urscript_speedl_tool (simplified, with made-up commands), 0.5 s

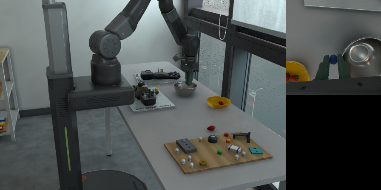R 251 536 1608, 0 100 0, -43 0 90, 17. Base. Camera 637, 0 35 94, 100 0 0

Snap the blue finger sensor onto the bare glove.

speedl(in_tool([-0.107, 0.274, 0.004, 0.00, 0.00, 0.21]), a=5)
rq_move(254)
set_base([0.000, 0.000, 0.000])
